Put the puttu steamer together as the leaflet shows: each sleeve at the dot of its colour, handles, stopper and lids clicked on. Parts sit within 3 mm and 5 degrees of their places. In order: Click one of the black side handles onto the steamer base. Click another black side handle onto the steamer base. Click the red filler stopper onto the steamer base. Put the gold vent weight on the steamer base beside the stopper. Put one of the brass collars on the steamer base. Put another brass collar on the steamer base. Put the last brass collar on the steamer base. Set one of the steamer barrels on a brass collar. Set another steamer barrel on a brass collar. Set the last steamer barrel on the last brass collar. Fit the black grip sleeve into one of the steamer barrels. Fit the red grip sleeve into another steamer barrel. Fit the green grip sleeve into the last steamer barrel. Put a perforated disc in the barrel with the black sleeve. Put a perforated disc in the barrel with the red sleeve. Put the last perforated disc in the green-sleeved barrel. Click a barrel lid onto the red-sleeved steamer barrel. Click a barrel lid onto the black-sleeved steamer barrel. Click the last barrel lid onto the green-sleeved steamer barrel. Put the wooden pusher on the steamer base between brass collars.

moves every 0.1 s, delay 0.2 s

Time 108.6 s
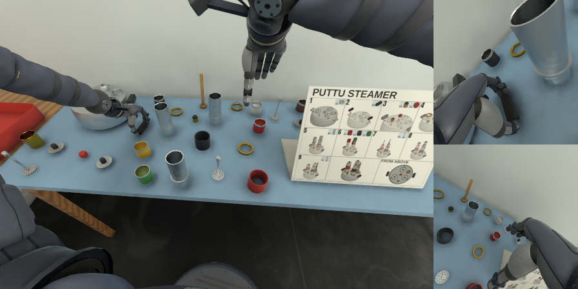C549 R519556346500600500525500597096t515488623i521606624m504606625r487607622l472604602e588523294 L421628388501600500475500403057t515489624i524417625m506417625r490460566l479461559e400522313 E514549

Lt501473496i499511499m499511498r500500497l500500498
Lt503462491i498516498m499517496l501500497
L500498500i498517497r500500497
L500489499t503463491i498520497m500519495r500500497l501499498
L499477496r500500497l500500498
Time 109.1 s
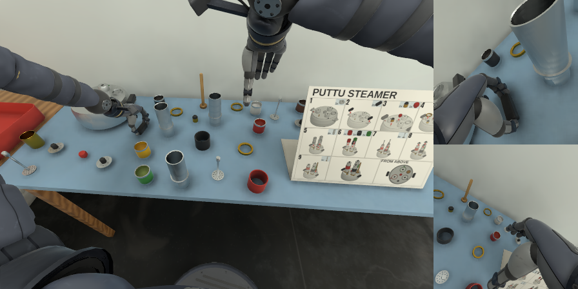C549 R519556346500600500525500597096t515488623i521606624m504606625r487607622l472604602e588523294 L421628388501600500475500403052t515486624i524419626m506419625r490460563l479460557e400522313 E514549

L496465488t503464490r500500497l500500498
L492458479e490469470
L490455474t503463490i499519497r500499497l500499498
L489455471
L488456470
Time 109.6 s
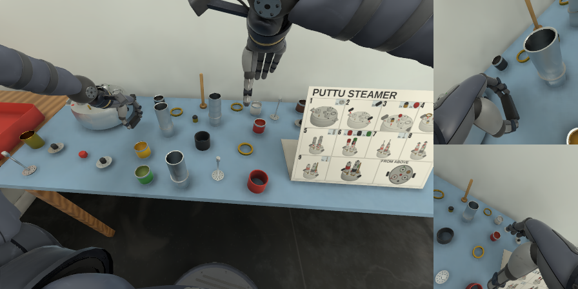C549 R519556346500600500525500597096t515488623i521606624m504606625r487607622l472604602e588523294 L418612382501600501475501403052t515486624i523420626m506419625r491460559l479460554e397512304 E514549

L488457470499501501500r499499499l500499498
L488457469
L488458468e490487450
L488460468r500499499
L488463469
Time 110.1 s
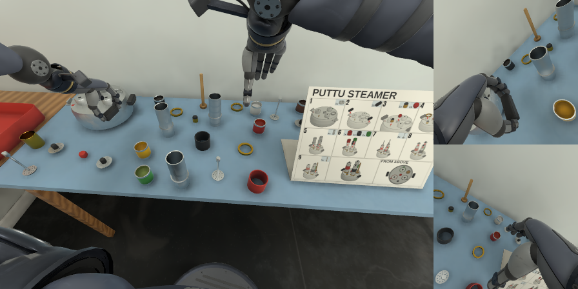C549 R519556346500600500525500597096t515488623i521606624m504606625r487607622l472604602e588523294 L412589366500600501475501403052t515486625i524420626m507419625r490459557l478458551e389501279 E514549

L490474474
L492487481
L496495490
hold
hold
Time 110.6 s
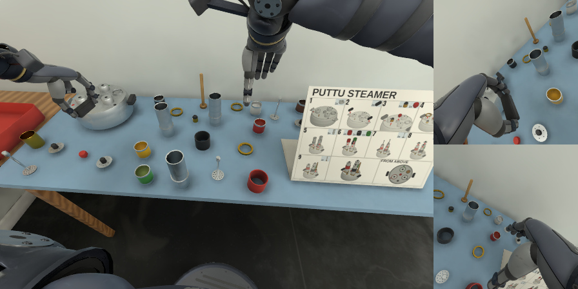C549 R519556347500600500525500597096t515488623i521606624m504606625r487607622l472604602e588523294 L406575353500600500475500403052t515486625i524420626m507419625r490458556l478458551e385498258 E514549

hold
B500500501
B503500508
B508500521
L499500501 B513500536
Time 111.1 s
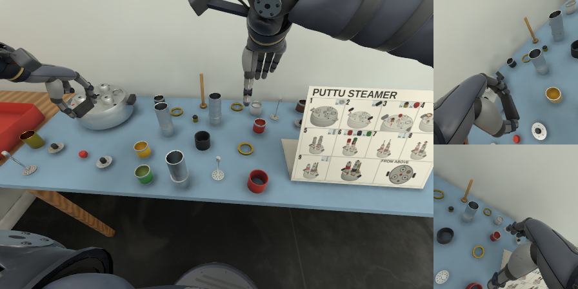C549 R519556346500600500525500597096t515488623i521606624m504606625r487607622l472604602e588523294 L406575353500600500474500403052t515486625i524420626m507419625r490458556l478458551e385498257 E514549

R498501502 L498501501500499500500 B517501549
B521501560
L498500499 B524502567
B526502572
B527502573
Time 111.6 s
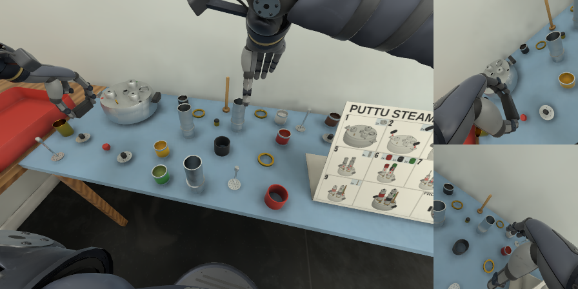C549 R519556346500600500525500597096t515488623i521606624m504606625r487607622l472604602e589523290 L406575352500600500475500403052t515486625i524420626m507419625r490458556l478458551e386498258 E514549

B526502571
L500500500 B524502567
Lt504463490r500499499 B521501558
L500499499 B517501547
B513501535
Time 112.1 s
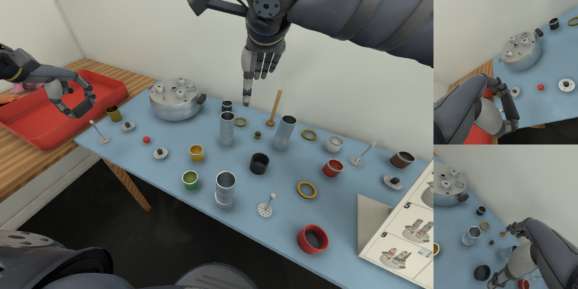C549 R519556346500600500525500597096t515488623i521606624m504606625r487607622l472604602e589523290 L406575352500600500475500403052t515486625i524420626m507419625r490458556l478458551e386498257 E514549

L502499499 B508500521
L502499500 B503500505
R502499499 L502499500 B500500492
B499500480
R502500499 B500500468
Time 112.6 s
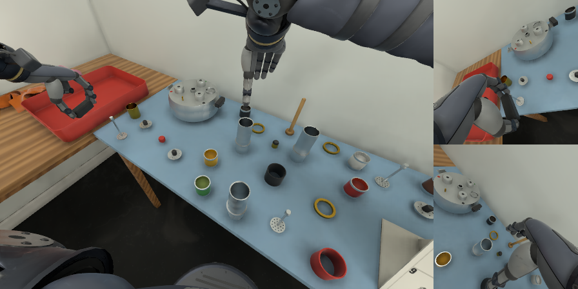C549 R519556346500600500525500597096t515488623i521606624m504606625r487607622l472604602e588523294 L406575353500600500475500403052t516486625i524420626m507420625r490457556l478458551e385498256 E514549

R502501500 L502500501500501500500 B500500458
B500500448
R502500500 B500500440
L501499499 B500500433
B500500428
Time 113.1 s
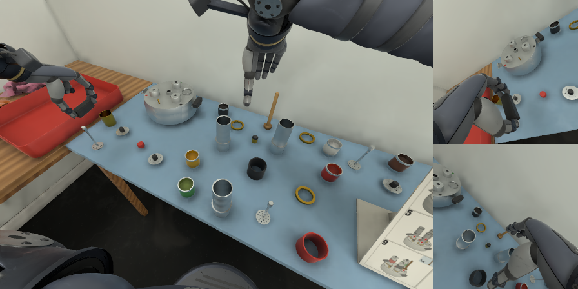C549 R520556346500600500525500597096t515488623i521606624m504606625r487607622l472604602e587523296 L407575353500600500474500403052t516486625i524420626m507420625r490457556l478458551e384498254 E514549

L501499500 B500500423
B500500421
L501500500 B500500421
B500500423
B500500425
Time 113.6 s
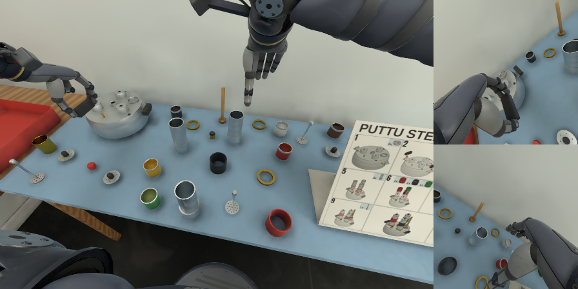C549 R520556346500600500525500597096t515488623i521606624m504606625r487607622l472604602e586523296 L407575353500600500474500403052t516486625i524420626m507420625r490457556l478458551e384498254 E514549

B500500430
B500500436
B500500444
L499500499 B500500453
B500500464
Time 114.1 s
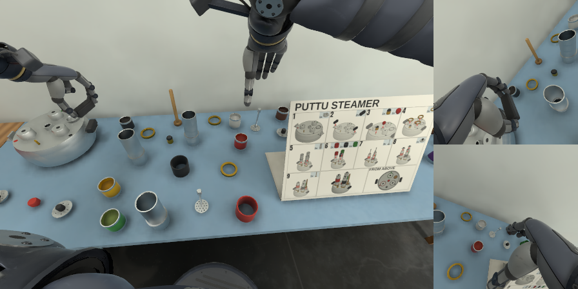C549 R520556346500600500525500597096t515488623i521606624m504606625r487607622l472604602e587523296 L407575353500600500474500403052t516486625i524420626m507420625r490457556l478458551e384498255 E514549

B500500475
R498500500 L498500499 B500500486
hold
hold
hold
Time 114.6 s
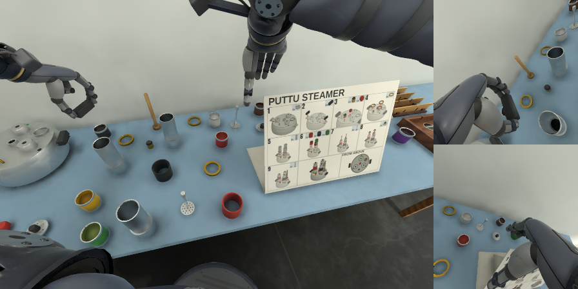C549 R519556346500600500525500597096t515488623i521606624m504606625r487607622l472604602e588523294 L406575353500600500474500403052t516486625i524420626m507420625r490457556l478458551e385498257 E514549

L500499500
hold
hold
hold
E507499
E528495
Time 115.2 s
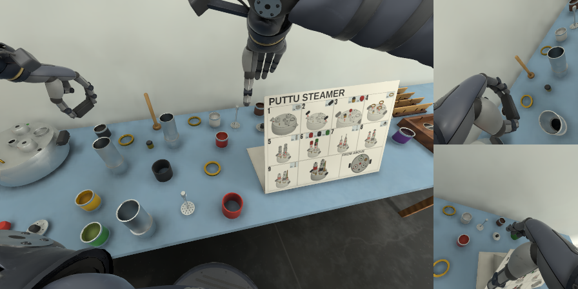C549 R520556347500600500525500597096t515488623i521606624m504606625r487607622l472604602e588523294 L406575353500600500474500403052t516486625i524420626m507420625r490457556l478458551e385498257 E514549

E556489
E576486
E574486
E551491
hold
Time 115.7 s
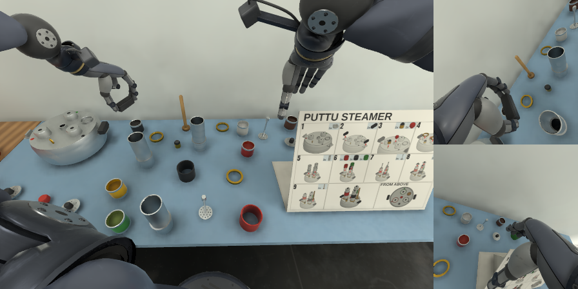C547 R545557339500600500546500589096t515488623i521606624m504606625r487607622l472604602e600523272 L436576370500600500453500412052t516486625i524420626m507420625r490457556l478458551e393499282 E527546

hold
hold
hold
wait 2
L489501502500498500500
L476503506500496500500
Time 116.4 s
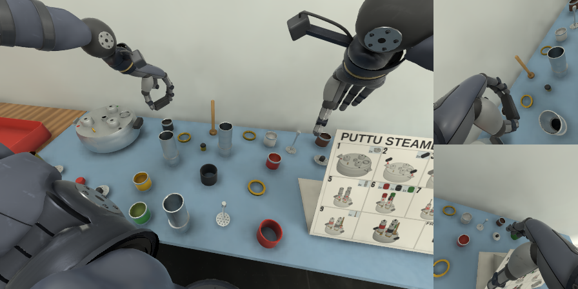C545 R558557331500600500557500582096t515488623i521606624m504606625r487607622l472604602e604524258 L455576377500600500442500419052t516486625i524420626m507420625r490457556l478458551e400500295 E535545

L463506509500495500500
L455508511500494500500e486513493
L450508512500493500500e487513493
L449508512500492500500e487514495
L449508512500492500500e488515496
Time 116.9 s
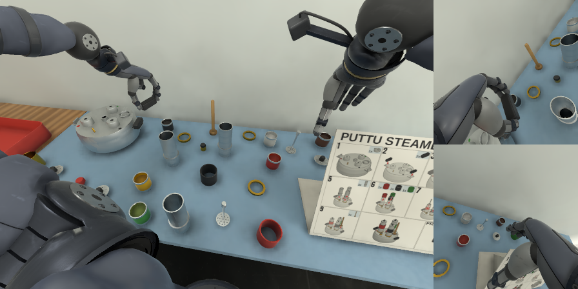C545 R558557331500600500557500582096t515488623i521606624m504606625r487607622l472604602e604524258 L440578381500600500448500415052t516486625i524420626m507420625r490457556l478458551e395504293 E535545

L448509512500492501500e490515499
L448510513500492501500e490516501
L448510513500492501500e491516503
L449510512500492501500e492516504
L449510512500493500500e493517506
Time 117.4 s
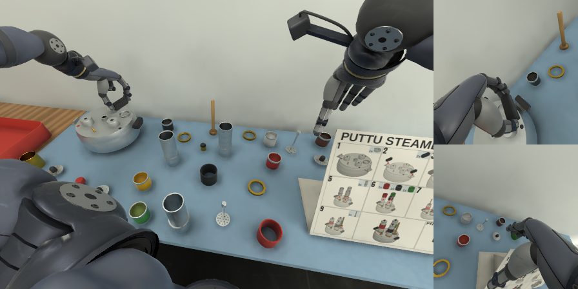C545 R558557331500600500557500582096t515488623i521606624m504606625r487607622l472604602e604524258 L412583388500600500461500408052t516486625i524420626m507420625r490457556l478458551e388513291 E535545

L449511512500493500500
L449512512500492501500m499518496
L449512512500492501500
L449513512500492501500
L450515512501492501500
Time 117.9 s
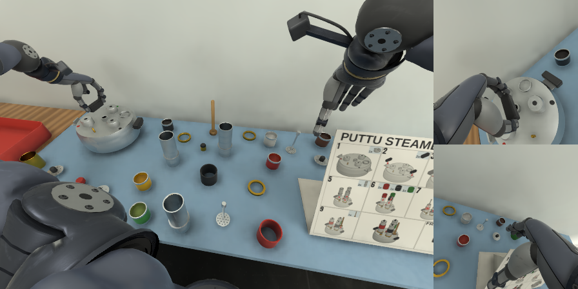C545 R558557331500600500557500582096t515488623i521606624m504606625r487607622l472604602e604524258 L384589394501600500474500403052t516486625i524420626m507420625r490457556l478458551e384524295 E535545

L451517512501492501500
L454519512500493500500
L460522510500494500500
L475524506500496501500
L490521503
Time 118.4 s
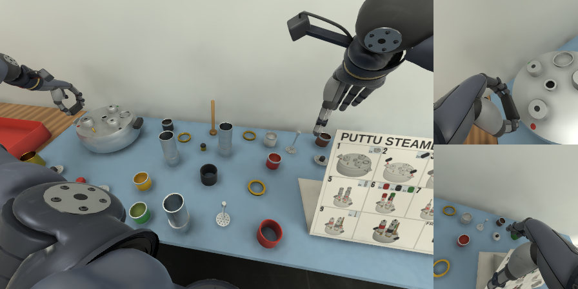C545 R558557331500600500557500582096t515488623i521606624m504606625r487607622l472604602e604524258 L358598401501600500488500401052t516486625i524420626m506420626r490457556l478458551e384539306 E535545

L498512501
hold
hold
Lt502463490
hold
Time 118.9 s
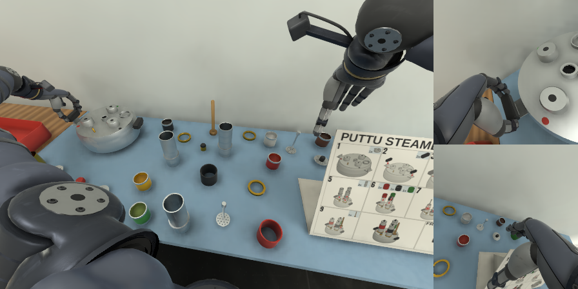C545 R558557331500600500557500582096t515488623i521606624m504606625r487607622l472604602e604524258 L351607403500600500492500400052t516486625i524420626m506420626r490457556l478458551e386547312 E535545

L500502499
L500504499
L500505500
L501505500501501500500
L501506499
L500505499
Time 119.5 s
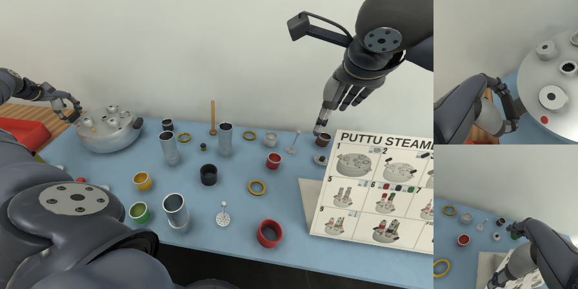C545 R558557331500600500557500582096t515488623i521606624m504606625r487607622l472604602e604524258 L351608403500600500492500400052t515486625i524420626m506419626r490457556l478458551e386547312 E535545

L500505500
L500505500
L500506500
L500505500
L500507500
